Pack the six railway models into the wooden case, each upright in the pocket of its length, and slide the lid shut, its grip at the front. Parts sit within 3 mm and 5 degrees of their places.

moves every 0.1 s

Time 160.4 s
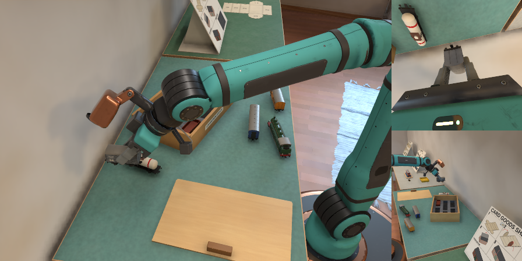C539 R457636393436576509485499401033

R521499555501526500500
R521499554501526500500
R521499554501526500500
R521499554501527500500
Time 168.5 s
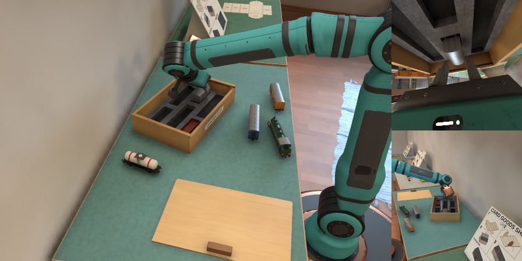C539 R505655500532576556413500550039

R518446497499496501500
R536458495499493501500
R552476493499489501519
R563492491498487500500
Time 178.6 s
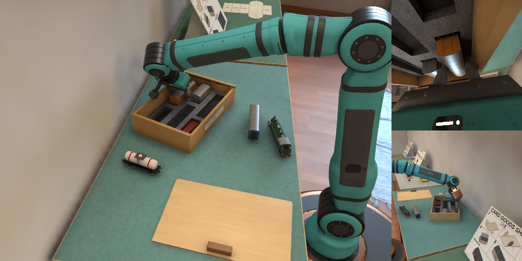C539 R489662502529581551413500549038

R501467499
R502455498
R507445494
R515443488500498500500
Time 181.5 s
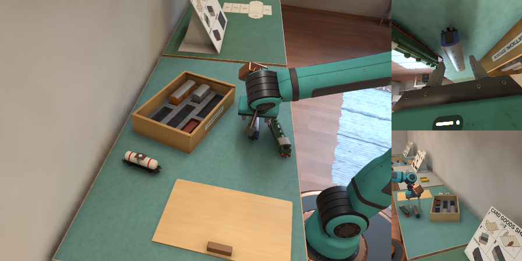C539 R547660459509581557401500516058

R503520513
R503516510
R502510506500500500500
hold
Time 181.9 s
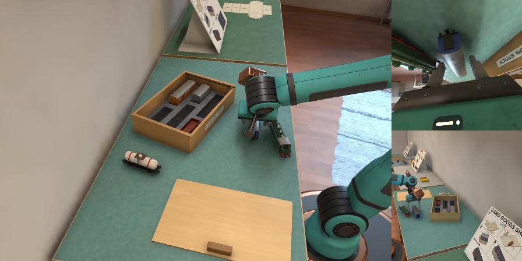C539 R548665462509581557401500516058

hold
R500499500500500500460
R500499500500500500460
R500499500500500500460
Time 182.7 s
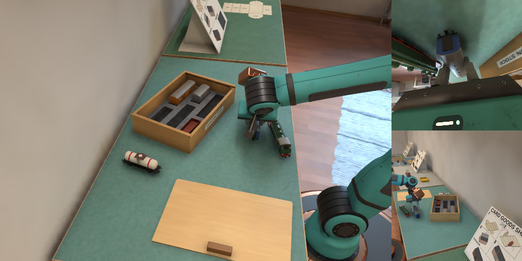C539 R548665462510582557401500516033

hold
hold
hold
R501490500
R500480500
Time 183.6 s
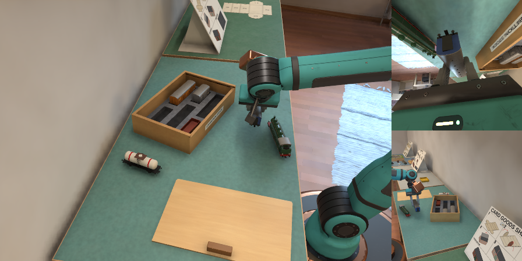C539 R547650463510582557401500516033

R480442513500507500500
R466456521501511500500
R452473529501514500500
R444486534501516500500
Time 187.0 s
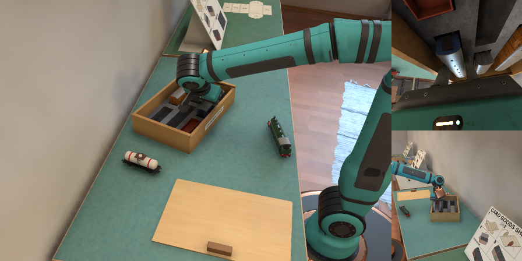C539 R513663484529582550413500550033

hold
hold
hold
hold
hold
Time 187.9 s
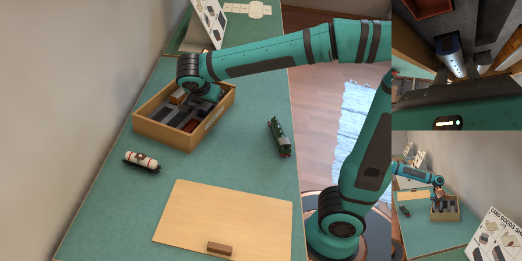C539 R513663484529582550413500550038

R501497499
R501490499
R501481500
R501467500
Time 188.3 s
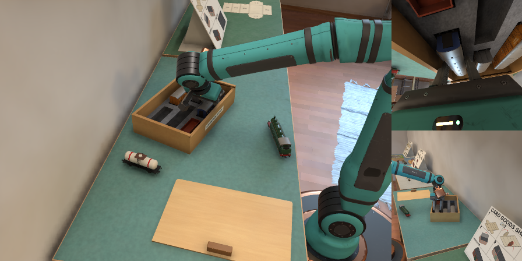C539 R513661484529582550413500550038

R502456499
R506446494500498500500
R514444487500496500500
R527457475500492500500
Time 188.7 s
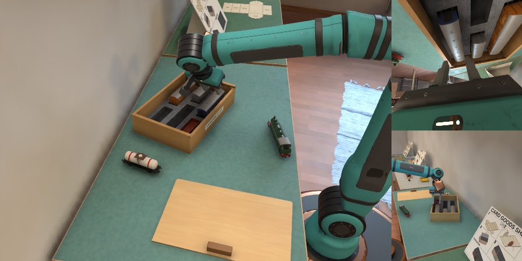C539 R515646482528582551412500548038

R539475464500488500520
R547492456500485500500
R550502453500484500500
R551507452500484500500
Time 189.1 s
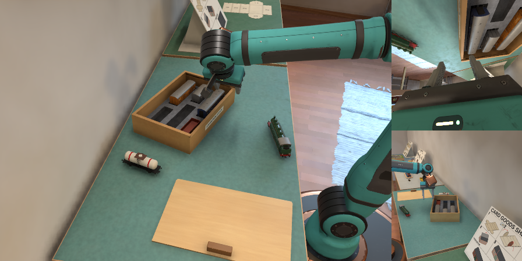C539 R527640470521581554406500535058

R551509452499484500500
R551509452499484500500
R551509452499484500500
R551509452499485500500
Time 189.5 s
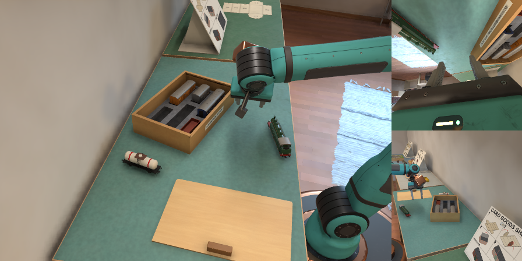C539 R543643454511581557402500518058

R551509452499485500500
R550511455499485500500
R547513459499485500500
R538520471499488500500
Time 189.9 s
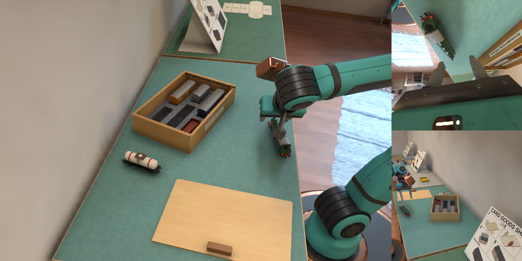C539 R558646439500581559400500501058

R529526485498491500500
R517526497
R508521503499497499500
R503512504
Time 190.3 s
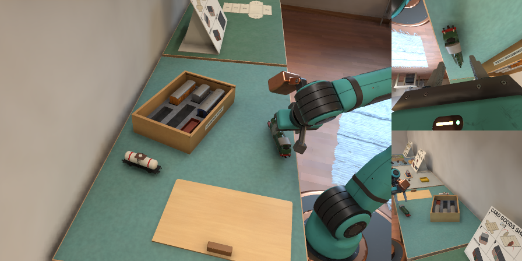C539 R566654436496582557400500493058

hold
hold
R500500500
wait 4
R499500499
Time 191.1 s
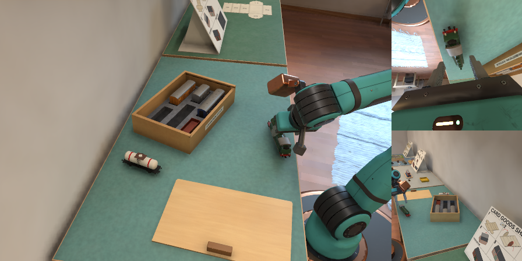C539 R566656437496582557400500493058

hold
hold
hold
R499506504
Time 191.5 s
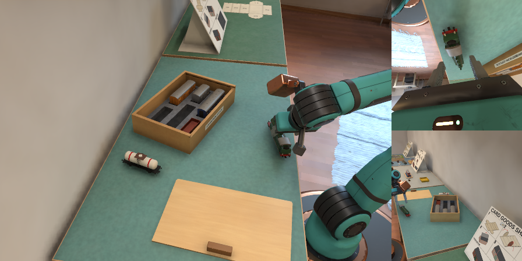C539 R565656437496582557400500493058

R499513508
R499521512
R499523514
R499521513500501501500
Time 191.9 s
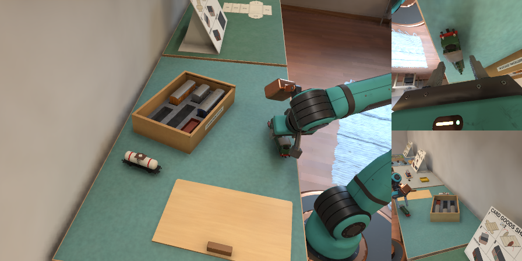C539 R565662441496582557400500493058

R499516510
R499510506
R500505503500500500500
R500501501
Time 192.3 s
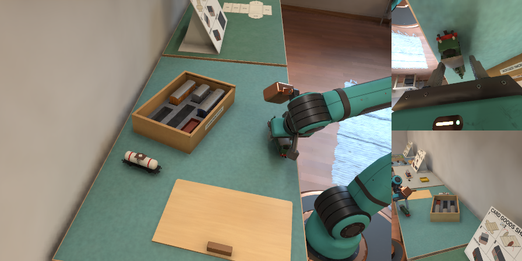C539 R565666443496582557400500494058

R500499500500500500460
R500499499500500500460
R500499499500500500460
R500500500500500500469
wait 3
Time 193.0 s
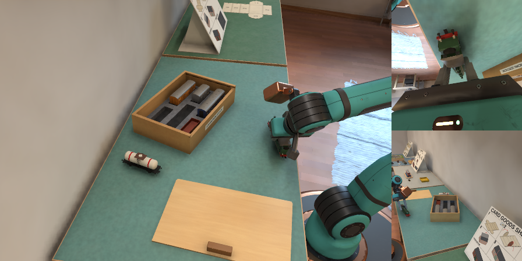C539 R565665443496582557400500494031

hold
R500491500
R499480500
R498463500500499500500
R496449500500497500500
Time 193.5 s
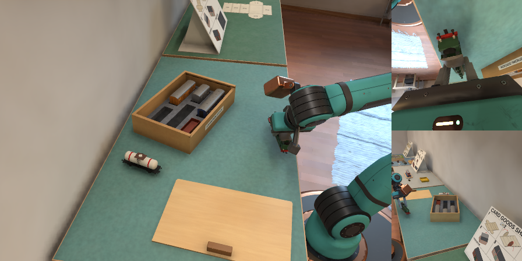C539 R565659443496582557400500493031

R491439502500492500500
R484436505501486500500
R477446507501481500500
R473459509501477500500
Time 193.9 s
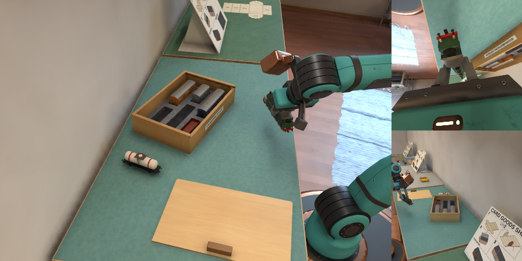C539 R560641445488582555402500478031

R470474509501475501500
R470485509501474501500
R469492509501474501500
R469496509500474501500
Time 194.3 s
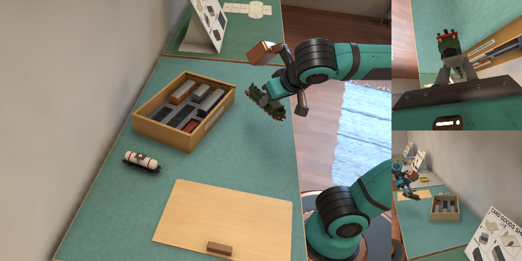C539 R550636448473582550412500452031

R469497509500474501500
R470498509500474501500
R470498509501474501500
R470499509501473501500
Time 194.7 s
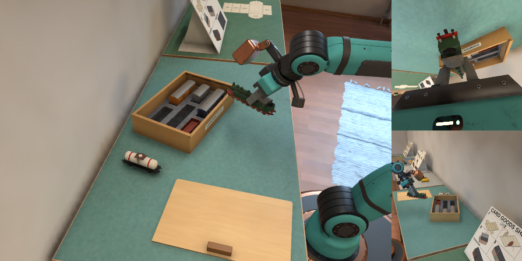C539 R541635451460582540430500429031

R470499508500473501500
R471499508500474501500
R471498508500474501500
R471499508500474501500
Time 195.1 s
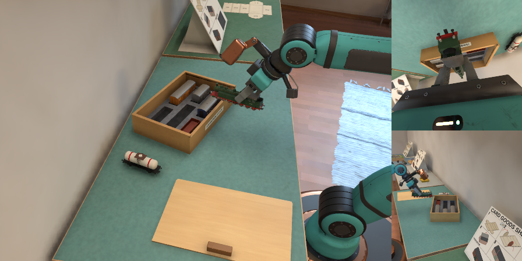C539 R531635453450582527453500412031

R471499508500474501500
R471498508500474501500
R472498508500474501500
R472498508500474501500
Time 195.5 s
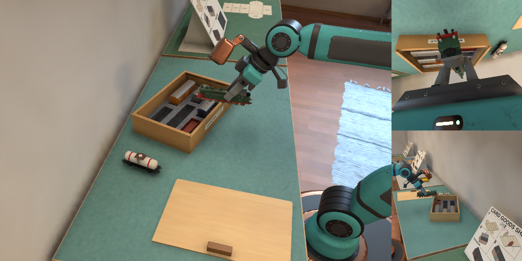C539 R522635456444582511480500402031

R473498508500474500500
R473498508500474500500
R474498508500474500500
R474498508500474501500
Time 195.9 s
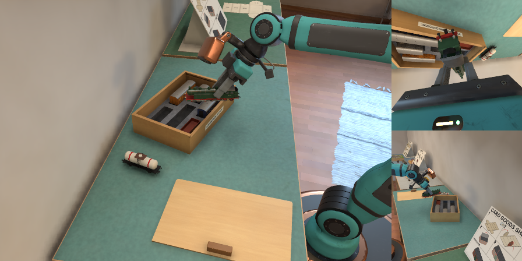C539 R513635459443582495509500400031

R474498508500474501500
R474498508500474501500
R475498507499474500500
R475498508499474500500
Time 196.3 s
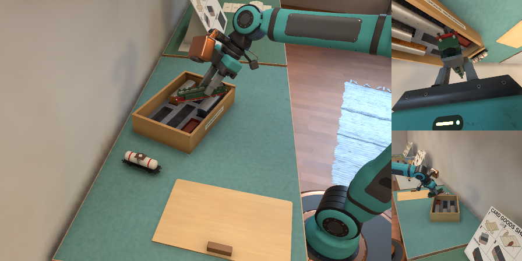C539 R505635461447582479537500407031

R476498508499474500500
R476498508500474500500
R476498508500474500500
R476499508500474500500
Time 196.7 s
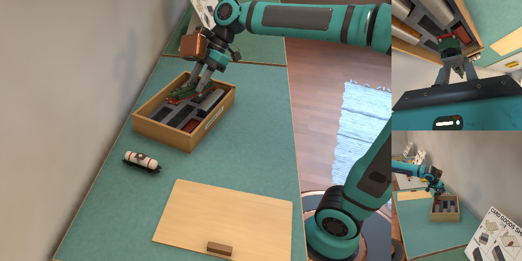C539 R497635464456582465562500422031

R476501508499474500500
R477504508499474500500
R478510508499476500500
R480518507500478501500
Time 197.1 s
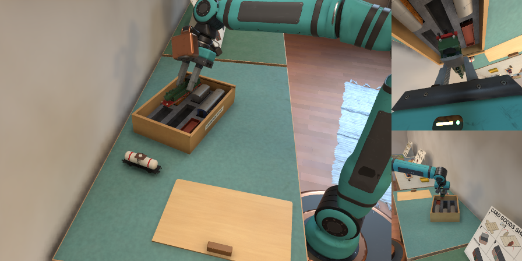C539 R489637467467582453581499442031

R487524505500485501500
R493526502
R499519500
R501511500
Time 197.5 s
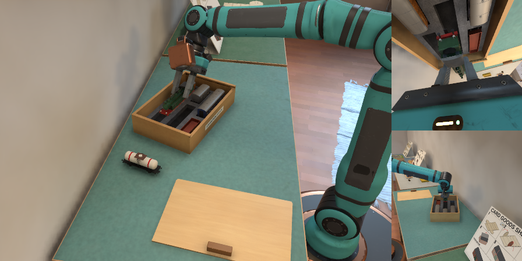C539 R487645468472582450587500450031

R501504500
hold
hold
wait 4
R502497499
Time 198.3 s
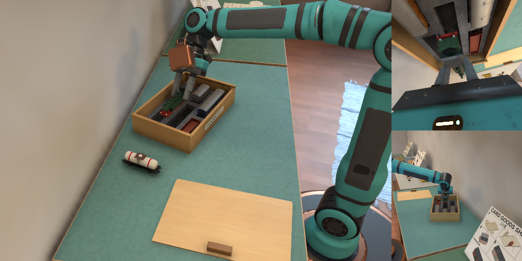C539 R487646468472582450587500450031

hold
hold
R501508499
R501519499
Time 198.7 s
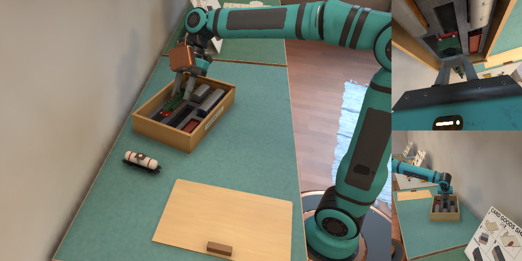C539 R487647468471582450587500450031

R501530499
R501533499
R501530499
R501524499
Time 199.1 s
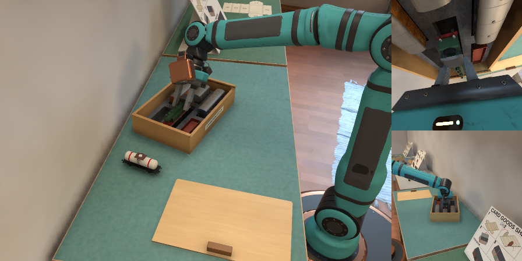C539 R487658468471582450587500450031

R501519500
R501515500
R501509500
hold
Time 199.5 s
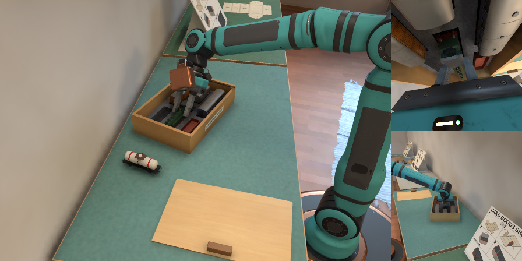C539 R487663468471582450587500450031

hold
hold
R501499499
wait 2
R501500499500500500510
R501500499500500500505
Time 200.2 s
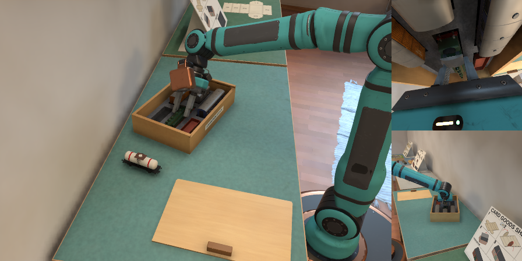C539 R487663468471582450587500450041

hold
hold
R501497499
R501490500
R501481500
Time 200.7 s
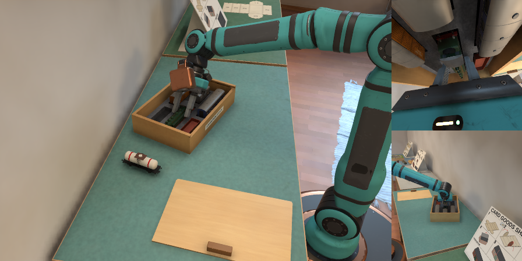C539 R487663468471582450587500450036

R501468500
R500457498500501500500
R499447494500504500500
R497444488500508500500
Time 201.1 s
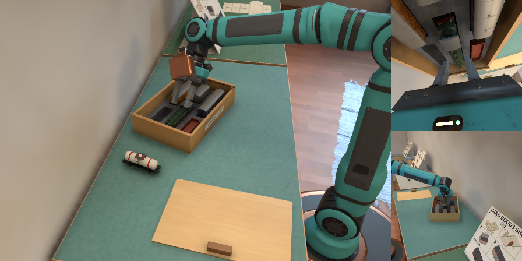C539 R487651468471582450586500449036

R495454479499514500500
R493470472499519501521
R492487466499523501500
R492497465499524501500
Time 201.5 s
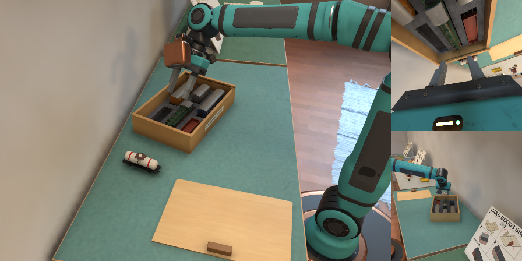C539 R485640461463582456576499435058

R492501464499525502500
R492504465499525502500
R492504465500525502500
R492505466500525501500
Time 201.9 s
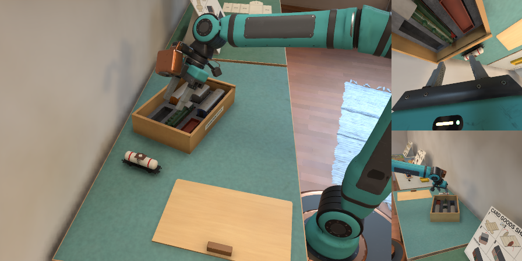C539 R482641449451581467555499417057

R492506466500525501500
R492505466500525502500
R493505466500525502500
R493505466500525502500
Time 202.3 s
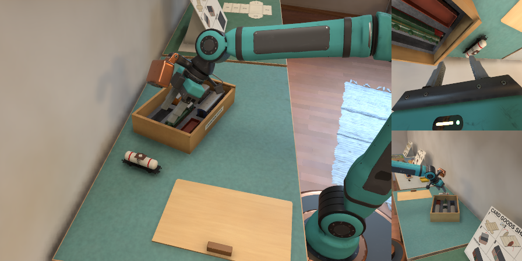C539 R479643439444581482531500405057

R494505466500525502500
R494505467500525502500
R494504466500524502500
R494504466500524502500
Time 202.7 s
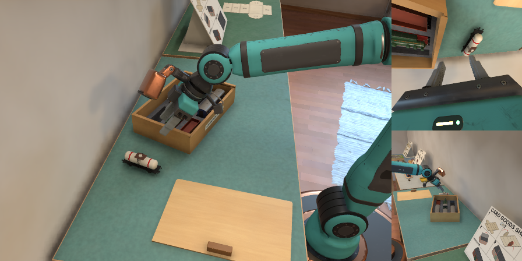C539 R476645429440580498503500400057

R494504466500525502500
R494505467500525502500
R492507469500525502500
R489511472500523502500
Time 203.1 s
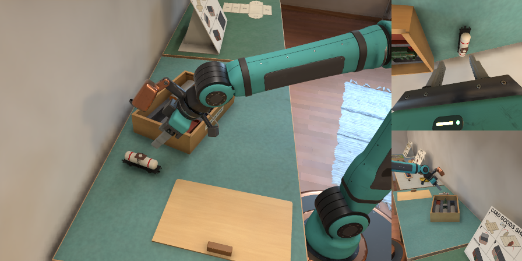C539 R474647418440579515477500403057

R485517479500520502500
R483521486500515502500
R485520494500509501500
R488516499
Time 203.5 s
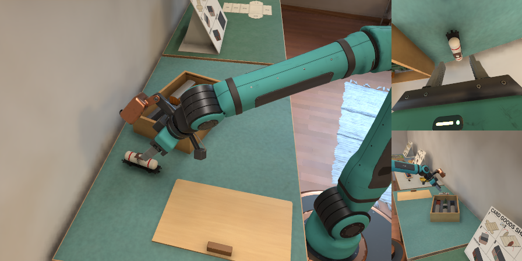C539 R468653413443578526459500409057

R494510501
hold
R500500501
hold
hold
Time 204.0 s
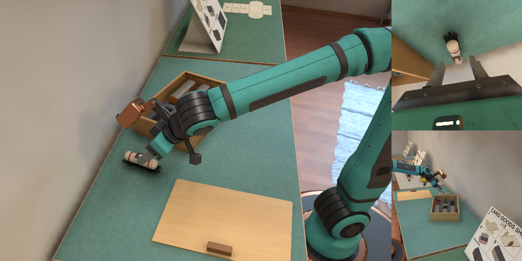C539 R467655413443578526458500409057

hold
hold
R501499501
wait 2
R497506503
R493513505
R488521507
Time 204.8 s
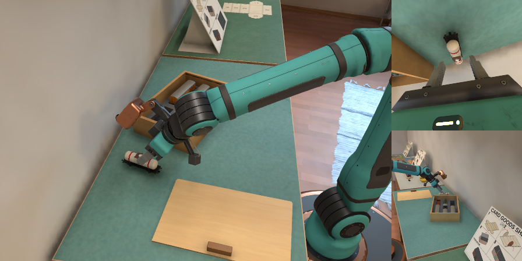C539 R466657414443578526458500409057

R487523508
R488520507
R491515505
R495509503
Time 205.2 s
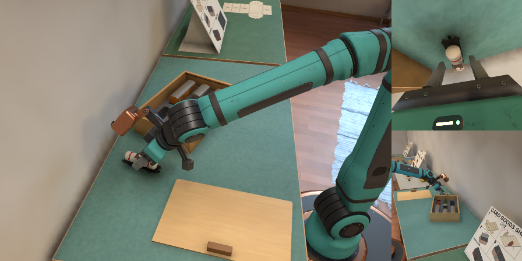C539 R462664416443578526458500409057

hold
R500501501
R501499500500500500460
R501499500500500500460
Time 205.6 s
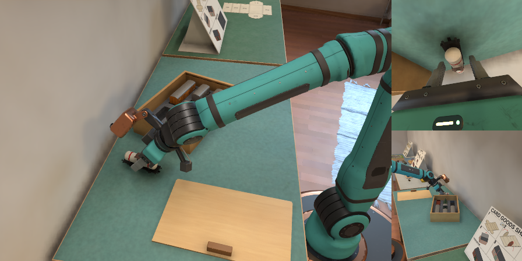C539 R461665416443578526458500409056

R501499500500500500460
R501499501500500500466
hold
hold
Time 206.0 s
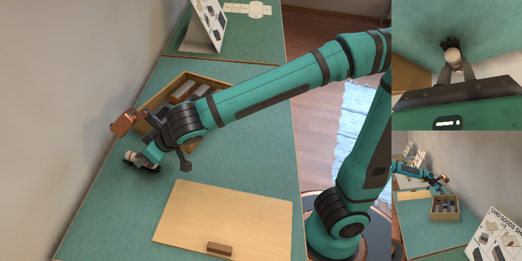C539 R461665416443578526458500409025

hold
R501499500
hold
hold
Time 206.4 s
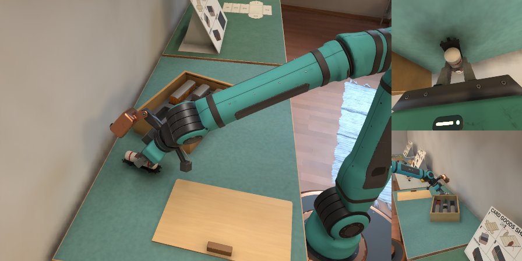C539 R461665416443578526458500409025

hold
hold
R501490500
R501479500
R501463501
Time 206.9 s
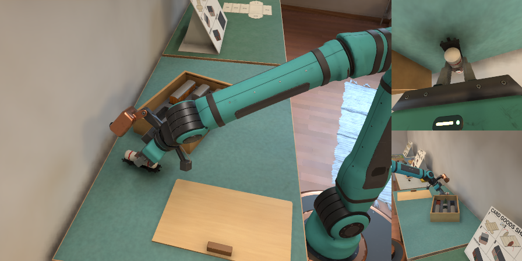C539 R461664416443578526458500409025

R501450502500499501500
R501439506500495501500
R501434511500490501500
R502442519500484500500
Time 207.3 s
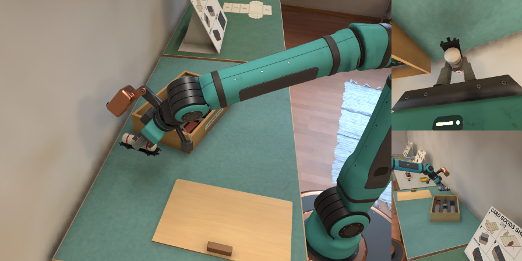C539 R461647418442578524462500408025

R503456525500479500500
R503475529500476500500
R503486531500475501500
R504494531500474501500
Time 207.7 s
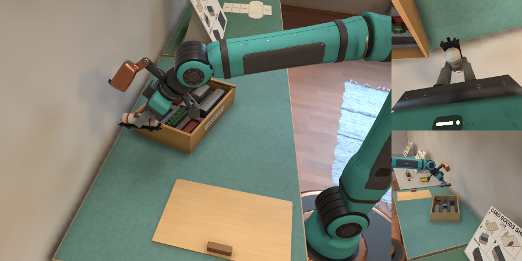C539 R462636426438578509485500401025

R504497531500474501500
R504498531500474501500
R504497531500474500500
R505497531500474500500
